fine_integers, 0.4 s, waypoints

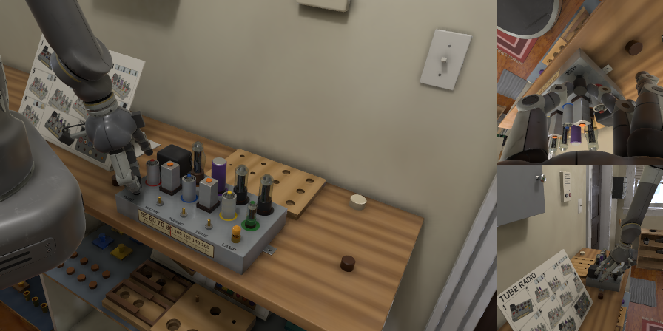R 369 263 92, 25 -8 -96, 48 88 6, 21, tips 0 -23 175, 30 104 172, 0 21 177, -30 102 173. Base. Camera 53 -463 610, 57 63 -52, 77 -63 7
36946,26316,9210,7162,27850,-149,2083,0,-2318,17508,3034,10402,17220,0,2096,17731,-3035,10222,17335,0,0,0

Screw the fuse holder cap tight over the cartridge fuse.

37017,26173,9151,3721,28521,321,2586,0,-2570,17510,3034,10581,17174,0,2245,17733,-3034,10440,17199,0,2,0
